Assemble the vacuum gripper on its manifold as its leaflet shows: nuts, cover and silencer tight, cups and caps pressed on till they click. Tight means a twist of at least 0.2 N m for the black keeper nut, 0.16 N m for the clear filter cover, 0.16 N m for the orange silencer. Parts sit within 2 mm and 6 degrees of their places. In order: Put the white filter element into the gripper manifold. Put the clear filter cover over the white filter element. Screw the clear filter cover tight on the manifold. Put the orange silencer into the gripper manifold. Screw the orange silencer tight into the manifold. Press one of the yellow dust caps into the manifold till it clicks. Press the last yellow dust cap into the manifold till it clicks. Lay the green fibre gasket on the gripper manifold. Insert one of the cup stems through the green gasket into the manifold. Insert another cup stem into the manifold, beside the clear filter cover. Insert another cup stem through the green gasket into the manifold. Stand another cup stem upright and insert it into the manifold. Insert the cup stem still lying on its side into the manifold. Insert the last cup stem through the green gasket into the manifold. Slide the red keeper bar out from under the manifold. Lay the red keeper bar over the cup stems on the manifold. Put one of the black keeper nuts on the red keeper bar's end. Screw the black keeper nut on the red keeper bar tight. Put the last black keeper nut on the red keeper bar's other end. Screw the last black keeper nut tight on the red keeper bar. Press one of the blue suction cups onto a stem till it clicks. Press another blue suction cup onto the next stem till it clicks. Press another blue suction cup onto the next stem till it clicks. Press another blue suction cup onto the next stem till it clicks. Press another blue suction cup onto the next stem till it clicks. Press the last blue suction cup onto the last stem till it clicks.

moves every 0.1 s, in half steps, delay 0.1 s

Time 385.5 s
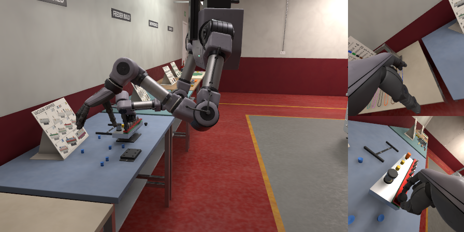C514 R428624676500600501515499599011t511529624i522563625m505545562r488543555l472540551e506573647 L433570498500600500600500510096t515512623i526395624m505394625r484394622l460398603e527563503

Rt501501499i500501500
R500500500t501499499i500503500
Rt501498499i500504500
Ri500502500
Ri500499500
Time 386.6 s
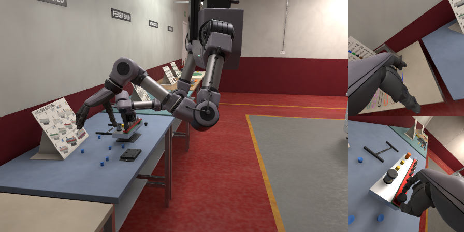C514 R428623676500600500515500599014t511526623i522565625m505545562r488543555l472540551e506573647 L433570499500600500600500510096t515512623i526395624m505394625r484394622l460398603e527563503

Rt503499501i500502501m500500506r500499505l500499504
R500500500500490500500i500502500m500500506r500499505l500499504
R500502500500470500500t501500500m500499505r500499505l500499504
R501502501500446500500r500499504l500499503
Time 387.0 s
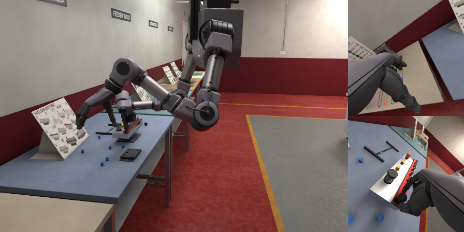C514 R428623676500600500513500599016t514524624i522567626m505544570r489541562l473539556e507573647 L433570499500600500600500510096t515512623i526395624m505394625r484394622l460398603e527563503

R501502501500424500500m500500502l500499502
R500500503500420500500t501504500i500497500
R500500503500432503500t500508500i499493500
R499500501500454503500t500510500i499490500
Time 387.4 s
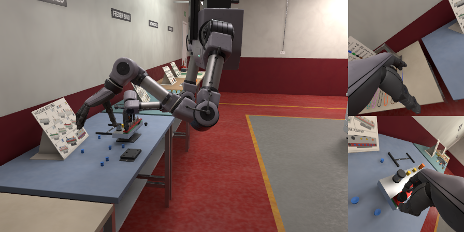C514 R428624676501600500467500594016t514525624i522568626m505544574r489540566l473537559e518576649 L433570499500600500600500510096t515512623i526395624m505394625r484394622l460398603e527563503

Rt501506498i500493498
R499500499500494500500t503520493i499480492m500500497r500500498l500500498
Rt505533485i498468483r500500497
Rt505536483i497465480m500500497l500500497
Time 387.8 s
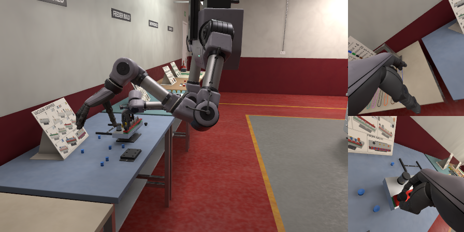C514 R428624676500600501448500586010t514530624i522564626m505544573r489540565l473537559e523577651 L433570499500600500600500510096t515512623i526395624m505394625r484394622l460398603e527563503

Rt505536483i497464480m500500497r500500497
R499498499499510501500m500500497r500500497l500500498
R499498499499526501500m500500497l500500498
R499498499500538500500t507536483m500500497r500500497l500500498
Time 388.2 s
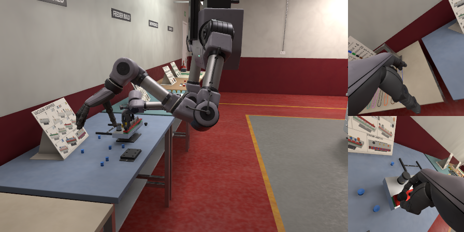C514 R428624676500600500450500587007t513531624i522563625m505544569r489540561l473537556e523577651 L433570499500600500600500510096t515512623i526395624m505394625r484394622l460398603e527563503

R501498499500544500500
R501498499500544500500t510535483m500500497r500501497l500501498
R501498499499544499500
R503498500500544497500t513534484m500500497l500501498
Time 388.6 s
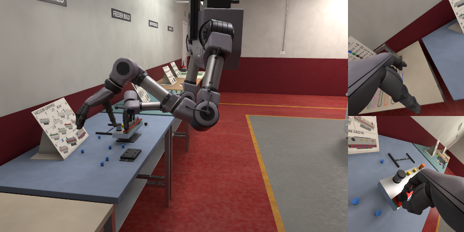C514 R428624676499600500477500597006t508533623i522562625m505544566r488540558l473538554e516575648 L433570498500600500600500510096t515512623i526395624m505394625r484394622l460398603e527563503

R503498500500544497500t514534484i497465480m500501498r500501499l500501498
R503498497500544500500
R503498497500544500500t516534484i497466481r500501499l500501499
R500498497499536499500t517535484r500501499l500501499
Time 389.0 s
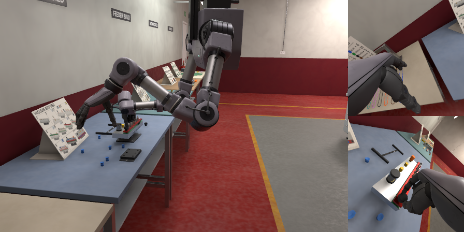C514 R428624676500600500504500600005t507533623i522561625m505545563r488542557l473539552e508573647 L432570499500600500600500510096t515512623i526395624m505394625r484394622l460398603e526563503

hold
Rt510532484
hold
hold
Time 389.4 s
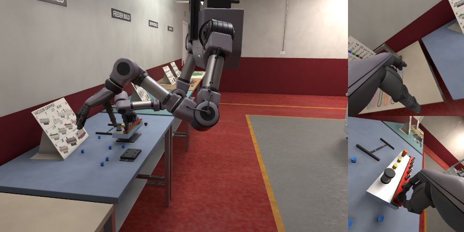C514 R429624676501600500524500597003t508535622i522560624m505545563r488543556l472540551e504572647 L433570499500600500600500510096t515512623i526395624m505394625r484394622l460398603e527563503

R494496497t512527488i498472485r500500501l500500501
R494494497499500501500t511512496i499485493m500499505r500498504l500499504
Rt508495502i500502500m500498508r500497507l501498507
Rt507488503i501508501m500500507r500499506l500499506
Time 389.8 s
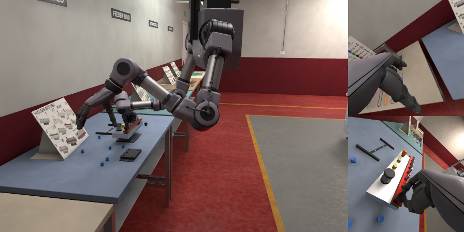C514 R429624676500600500524500597000t506537621i522560624m505545564r488542557l472540552e504572647 L433570499500600500600500510096t515512623i526395624m505394625r484394622l460398603e527563503

Rt509487503i501509502m500500506r500499506l500499505
Rt508489502i501508501m500500504r500500504
Rt505494500i500503500
Rt501500500i500499500
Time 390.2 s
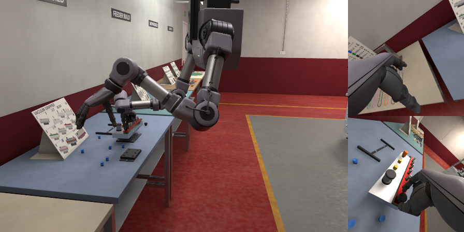C514 R428623676500600500524500597017t515524625i522569626m505544573r489540565l473538559e504572647 L432570498500600500600500510096t515512623i526395624m505394625r484394622l460398603e527563503

Rt499502500m500500501r500500501
hold
R500500500500488500500
R500502500500466500500
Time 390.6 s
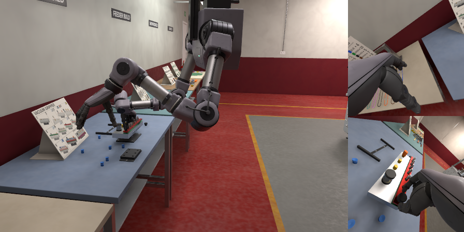C514 R428623676500600500523500597017t515524625i522568626m505543574r489540566l473538559e504572647 L433570499500600500600500510096t515512623i526395624m505394625r484394622l460398603e527563503

R501502501500438500500
R500502503500414500500
R500502503501412501500t500504500i500495500
R500500503501424501500t500507500i499492500
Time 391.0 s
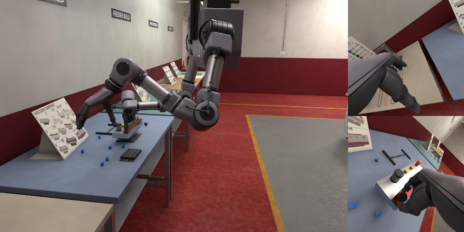C514 R428624676501600500477500597016t515524625i522568626m505543574r489540566l473538559e514575648 L433570499500600500600500510096t515512623i526395624m505394625r484394622l460398603e527563503

R499500501501448501500t500510500
R497500500499476501500t500506498i499492497
R499500499499492501500t502520493i498479491m500500497r500500497l500500498
Rt504533485i497466482
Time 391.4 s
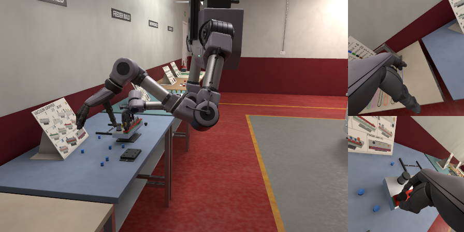C514 R428624676500600500448500586010t515529625i522564626m505543574r489540566l473538559e523577651 L433570499500600500600500510096t515512623i526395624m505394625r484394622l460398603e527563503

Rt505536483i497463480m500500497r500500497l500500497
R499498499500510500500t506536483i497462479m500500497r500500497
R500498500500526500500m500500497r500500497l500500498
R500498500500538500500m500500497r500500497l500500498
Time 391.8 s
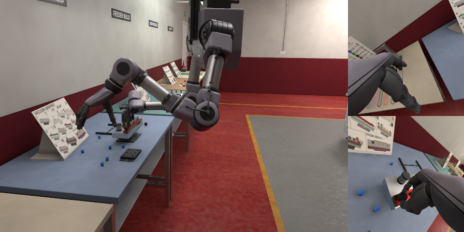C514 R428624676500600500452500588007t513531624i522563626m505543570r489540562l473538556e522577651 L433570499500600500600500510096t515512623i526395624m505394625r484394622l460398603e527563503

R499498499500544500500m500500497r500500497l500500498
R501498499500544500500
R501498499500544500500t511535483m500500497r500501497l500501498
R501498499500544500500
